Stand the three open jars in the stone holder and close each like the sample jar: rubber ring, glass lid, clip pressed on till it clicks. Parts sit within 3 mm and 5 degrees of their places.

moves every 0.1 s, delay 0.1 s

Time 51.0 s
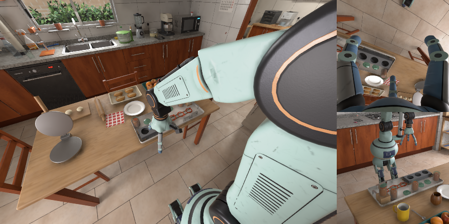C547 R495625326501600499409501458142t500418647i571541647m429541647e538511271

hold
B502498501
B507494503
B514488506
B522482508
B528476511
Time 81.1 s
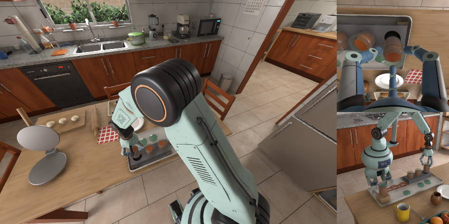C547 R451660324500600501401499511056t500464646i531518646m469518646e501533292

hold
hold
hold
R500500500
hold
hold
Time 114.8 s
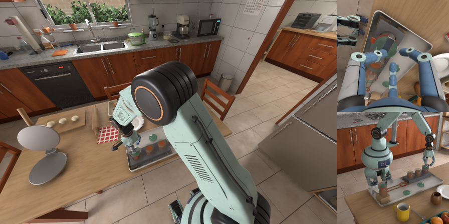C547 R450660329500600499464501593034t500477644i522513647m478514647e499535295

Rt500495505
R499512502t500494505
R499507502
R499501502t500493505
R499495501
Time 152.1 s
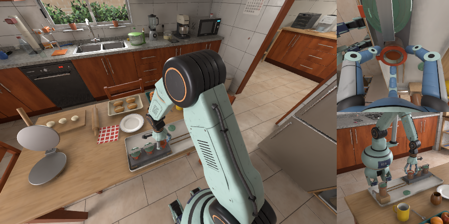C547 R492668339510599497521501598063t500461647i536521647m467520647e514533303

Rt500495500i502501500
Rt500498500m498501500
Ri499499500
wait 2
R500492500
R501484502t500501500i499499500m501499500
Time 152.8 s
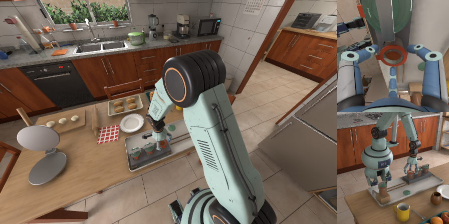C547 R492667339510599497520501598070t500457647i537522647m463522647e515532303

R504478510500498501500t500502500i498498500m502498500
R509479521500495501500t500505500i496498500m504498500
R514492533500492502500t500502500i497499500m503499500
R516507541500491502500t500504500i496498500m504498500
R516515544500490502500i497498499m503498499
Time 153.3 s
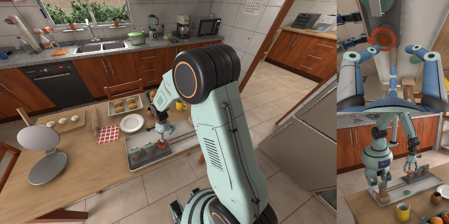C547 R496661350507600498512501599063t500460647i534520647m466520647e519530303

R517518544501490503500
R518520544501490503500
R517520542501490503500t500502500i498499500m502499500
R515523539502491502500t500505500i497498501m503498501
R514526535502492502500t500505500i497498501
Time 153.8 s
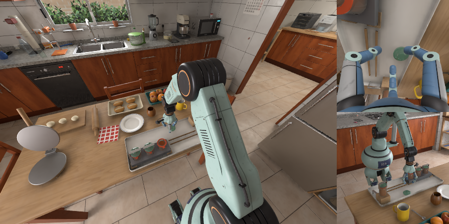C547 R506672375502600499491501600054t500465647i530518646m470517646e523545321

R509523524501494502500t500505500i496498500m504498500
R505519513501497501500t500502499
R502511504t500502499i497499499m503498499
Rt500502500
Ri499499500
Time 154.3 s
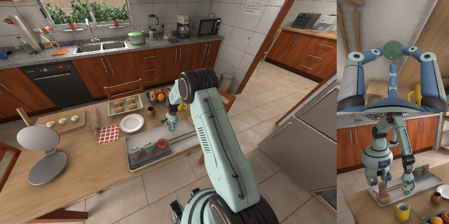C547 R509680382500600500486500599044t500470646i526515646m474515646e524552327

hold
Rt500499501m500500501
Rt500499500
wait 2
R501504502
R501508503
R501510503
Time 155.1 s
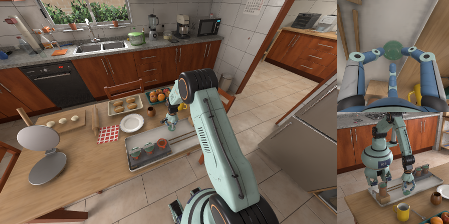C547 R509682382500600500486500599044t500470646i526515646m474515647e524553327

R501509501
R501506500
R500502500
hold
hold
hold
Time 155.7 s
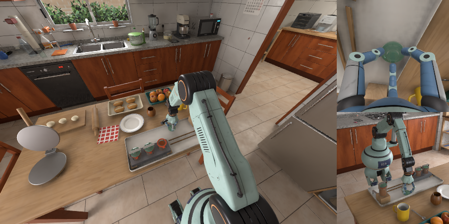C547 R509685383500600500486500599044t500470646i526515646m474515647e524556329

Rt500512500i490495500m511494500
hold
Rt500508500i493496500m504498499
Rt500503498i496497498m506497497
Rt500506497i491494496m510494495
Rt500508497i490494495m512493495
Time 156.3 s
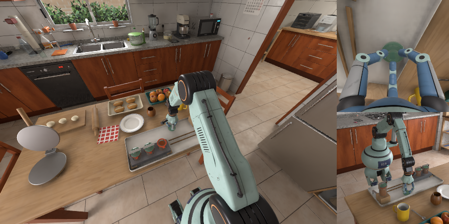C547 R509685383500600500486500599026t500479646i519511647m482511646e524556329

R500495499t500506497i492495496m508495496
R500487499i491496496
R497477493500498500500m508495496
R493467482500497500500
R489465472500495500500t500507498i491495496m509495496
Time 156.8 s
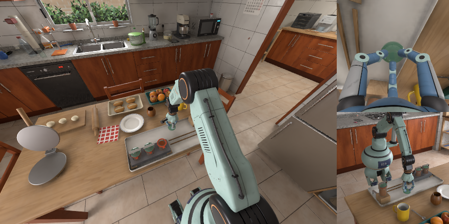C547 R508677380500600500484500599025t500480646i518511646m482510646e524548323

R486469464500494500500m510495496
R484473459500493500500t500508497i489494495m511494495
R484476458499493500500t500509496i488493494m512494494
R484477457499493500500
R483478456499493500500
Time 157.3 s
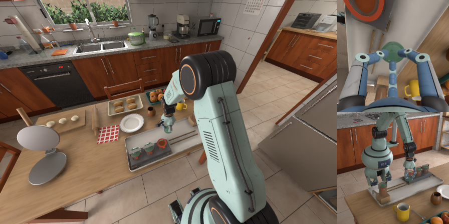C547 R500662360500600501473499596025t500480646i518511646m483510646e523531306

R483482456499493500500m511494495
R483491458499493500500
R487501467499494500500
R492511482499496500500
R497513493
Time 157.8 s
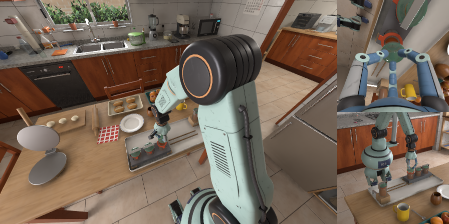C547 R492657340500600501461499592025t500480646i518511646m483510646e521525297

R499508498
hold
hold
hold
hold
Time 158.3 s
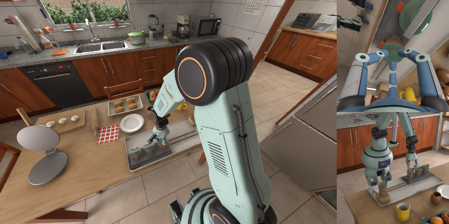C547 R492660339500600500461500592025t500480646i518511646m483510646e520526297

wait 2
R500503500
R500505500
R499506501
R500506501t500506498i491495496m508495497
R500504500t500502499i497498499m503498499
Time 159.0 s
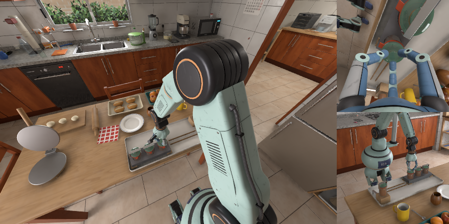C547 R492662339500600500461500592025t500480646i518511646m483510646e520527299

Rt500499500i501500500m499501500
Rt500497500i503502500m498502500
Rt500495500i504502500m496503500
Rt500493500i506504500m493504500
Ri504502500m495503500
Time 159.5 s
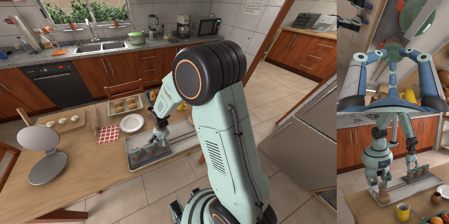C547 R492663339500600500461500592036t500474646i523513646m478513647e519527299

hold
hold
hold
R503493502500499500500
R509486505500498500500
R523486511500495500500
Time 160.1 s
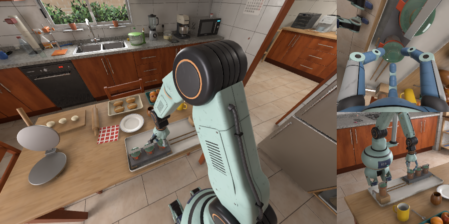C547 R492661339500600500460500592042t500471646i525514646m475515647e520527298

R537490518500491499500
R544495523500490499500
R547497525501489500500
R546497524501489500500
R546497523500489499500
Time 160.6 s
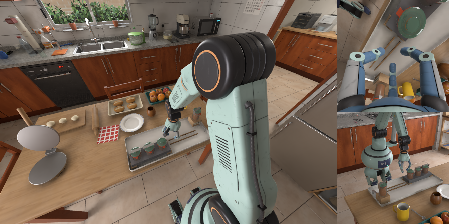C547 R514656350499600500445499583042t500471646i525514646m475515647e532524300

R547498523500489498500
R546498524501489499500
R546498524500489499500
R547498524500489499500
R546498523501489499500
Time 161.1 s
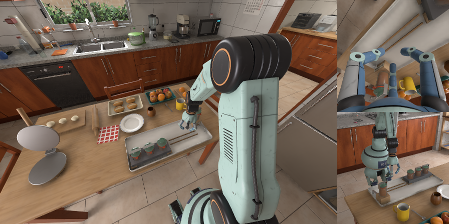C547 R539655363499600500429500570042t500471646i525514646m475515647e542527307

R546498523501489499500
R546499524500489499500
R545502524500490499500
R542512522501490499500
R537525518501491499500
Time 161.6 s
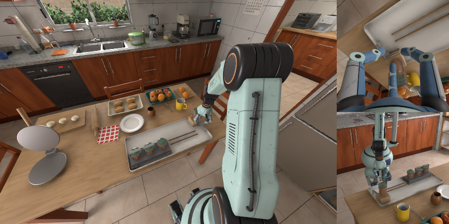C547 R564655375499600500416499554042t500471646i525514646m475515647e553534315

R526538513500494499500
R514544507500497499500
R505538503
R501526500
R499513500
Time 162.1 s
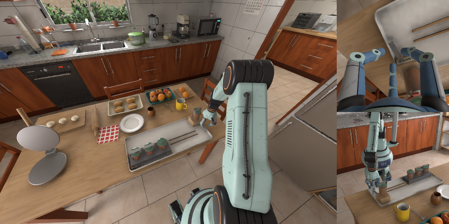C547 R574673380500600499412500547042t500471646i525514646m475515647e558545325

hold
hold
hold
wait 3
R500504500500499500500t500501499i498499499m503498499
R501508499t500505499i493496498m507496498
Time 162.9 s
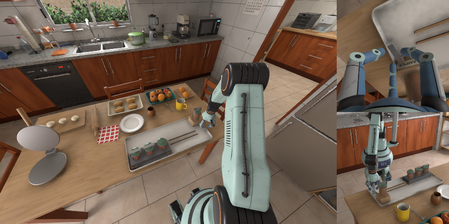C547 R573676380500600500412500547042t500471646i525514646m475515647e558547327

R501510500500499500500t500501500i498499500m502499500
R500510500t500504499i495497498m505497498
Rt500500501i500500501m500499500
Rt500503500i496498499m505497499
R500500500t500500501i500500501m500500501
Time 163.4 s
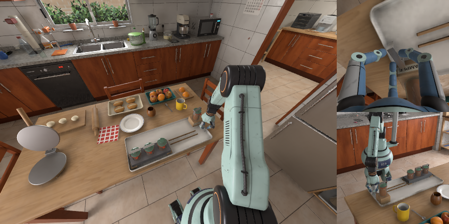C547 R574681380500600500411500546031t500475646i520511645m480511645e558550328

Rt500499500i503502501m497502501
Rt500498501
Rm497502501
hold
hold
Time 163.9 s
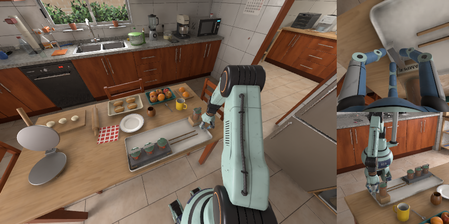C547 R574681380500600500411500546034t500475647i522513646m478512646e558550328

Rt500502500i499499500m501499500
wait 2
Rt500502500i499500500m502499500
Rt500506499i496498500m504498500
Rt500506499
Rt500504500m504498500
Rt500499500i499500500m501500500
Rt500499500i499499500m501500500
Rt500501500m501499500
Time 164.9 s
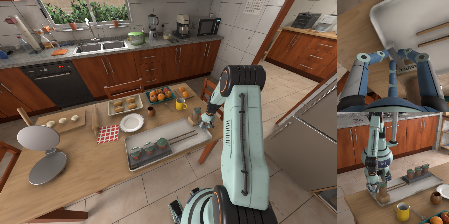C547 R574681380500600500411500546024t500481646i518511646m483510647e558550328

R500495500
R500487500
R500475500i498499499m501500499
R500462500
R497453498500499500500m501500499
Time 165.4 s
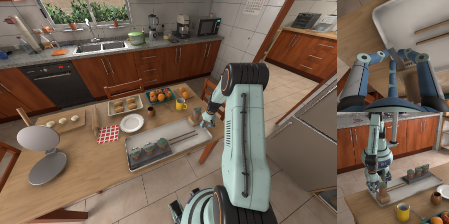C547 R573673380500600500411500546023t500482647i518510646m484509646e557543323

R492452495500496500500t500501500m501500500
R484457492500491500500
R474468488499487500500
R466481484499483500500
R462491482500481500500
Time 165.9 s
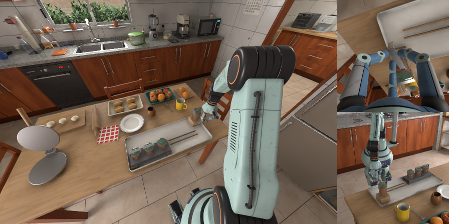C547 R565651376500600501405500532023t500482647i518510646m484509646e550530311

R461497481500480500500
R461499480499480500500
R461500480499480500500
R460499481500480501500
R460499481500480501500
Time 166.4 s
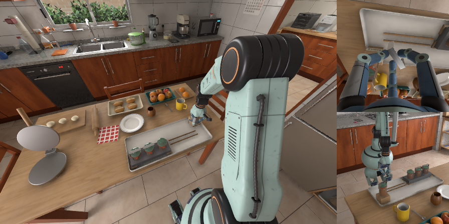C547 R546650366501600501400501498023t500482647i518510646m484509646e543525304

R461499480499480500500
R461499481499480500500
R461500481500480501500
R461500481500481501500t500501499
R461499481500481500500
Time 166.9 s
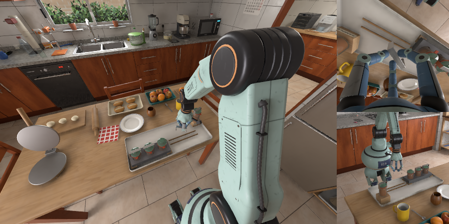C547 R524649356500600501408501461023t500482647i518510646m484509646e535522298

R460500480499480500500
R460500480499480501500
R462502481500481501500
R463506482500481501500
R471510486499485501500
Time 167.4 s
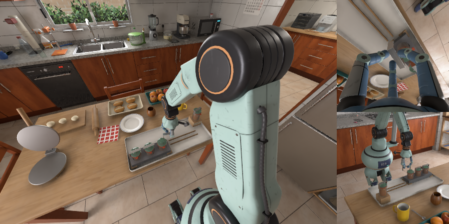C547 R501650345500600501431501428022t500482646i518510646m484509646e526522294

R482514491499491501500
R492512496500496500500
R497506499
R499501500500500501500
hold
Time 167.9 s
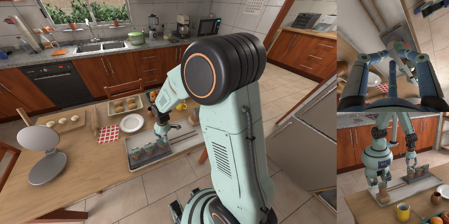C547 R494655341500600500440500420022t500482646i518510646m484509646e523524295

hold
hold
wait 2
R501503500m502500500
R502507500500499500500
R502509500
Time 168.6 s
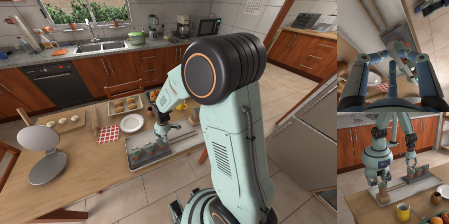C547 R494656341499600500440500420022t500482646i518510646m484509647e523524296

R501509500m501500499
R500509500
R500508500i499499500
Rm500500501
R500501500t500499500i501501500m499501501
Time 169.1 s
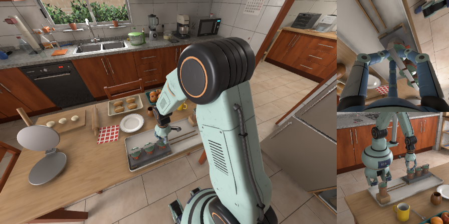C547 R494660341499600500441500419022t500482646i518511647m484509646e521526299

Rt500496500i503502500m497502501
Rt500494500i504503499m495503500
Rt500494501i504502500m492505501
Rt500496500i502501500m492505501
Rt500498500m492504501
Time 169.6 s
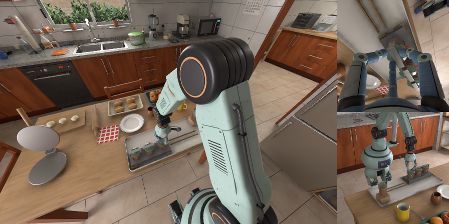C547 R494660341499600500441500419031t500477646i522513646m481511646e521526299

Rt500499500m496502500
Rm501500500
Rm502499500
Rm502499500
hold
R500499500
R500494498
R499490495
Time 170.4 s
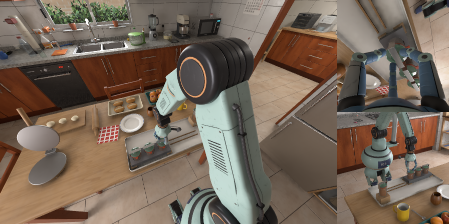C547 R494660341499600500441500419036t500474646i523513646m477513646e521526299

R498492490
R496498486
R497503489
R499507494
R499507498
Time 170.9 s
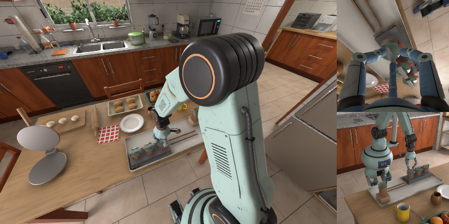C547 R493658336499600500441500419036t500474646i523513646m477513646e522524295

R499505500500499500500
R500504500500498500500
R500504500500498500500
R500505500499497500500
R500505500499497500500t500499501
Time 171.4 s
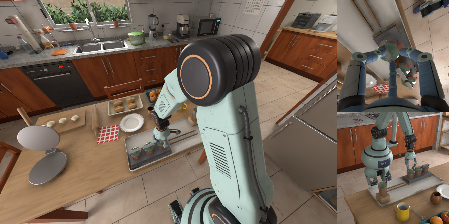C547 R493659336499600501443500418036t500475646i523513646m477513646e521524296

R500507501m501499501
R500510500
R500513500499499499500t500498501
R500515500
R500516500
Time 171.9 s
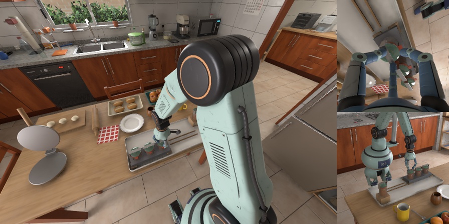C547 R493660337499600501444501417036t500475646i523513646m477514646e521525296

Rt500501501i496498499m503497500
Rt500507499i489494496m510493497
R499514500t500510497i486492494m514491495
R499508499t500506498i493496497m510493497
R499501498498499500500t500496501i507504502m497500501
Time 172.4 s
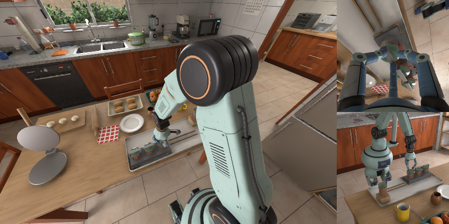C547 R493660337500600502444501417018t500480643i512507642m485509643e521525296

R499493497t500489503i515508504m487507504
R500488499t500489503i514508504m488507504
R500490500
Rt500498501m497502501
hold
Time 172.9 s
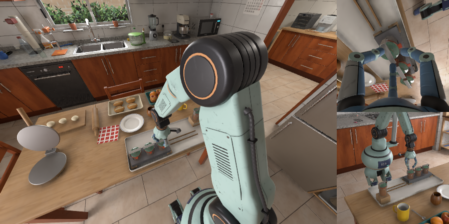C547 R493656336500600500445500416045t500469646i526515646m474515647e522523294

hold
R501492500
R502483501t500499500i501501500m498501500
R507473501
R514466501t500495500i505502500m495502500
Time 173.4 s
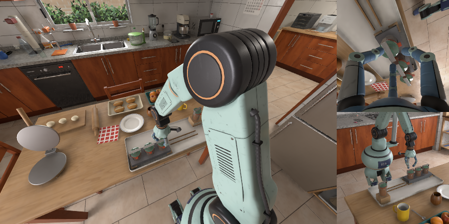C547 R494651336500600500445500416047t500468647i527516647m473516647e526520290

R524465503i504502500m496502500
R532467504t500495500i505502500m496502500
R535471504t500495500i504503500m496503500
R534475504t500495500i504503500m496503500
R526481504i503502500
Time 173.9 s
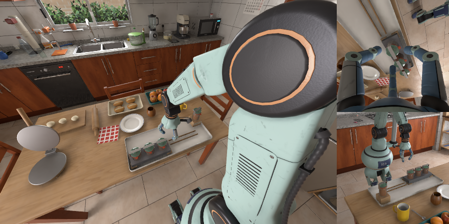C547 R509634338499600500445500416061t500461647i533519647m467519647e537513277

R517488502
R508494501
hold
hold
hold
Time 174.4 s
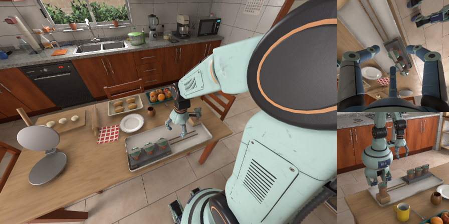C547 R515629338499600500445500416066t500459647i535521647m465521647e539512275

hold
R501500500
hold
hold
hold
hold
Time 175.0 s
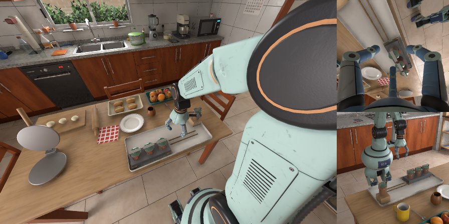C547 R515629338499600500445500416066t500459647i535521647m465521647e539512275

hold
hold
hold
hold
hold
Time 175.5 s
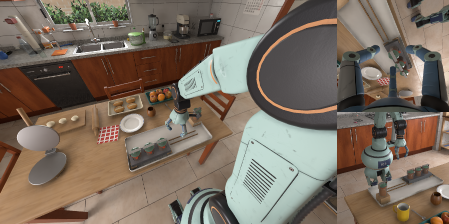C547 R515629338499600500445500416066t500459647i535521647m465521647e539512275

done
